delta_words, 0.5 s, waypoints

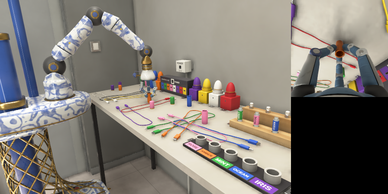R -1 310 1204, 0 100 -1, 87 0 50, 19, tips 0 -17 148, 16 8 149, -16 8 148. Base. Camera 360, -2 26 97, 100 7 0

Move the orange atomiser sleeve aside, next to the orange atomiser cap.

R left 13 up 57 away 24 close 15t500508496i480493490m519494490 B500500500
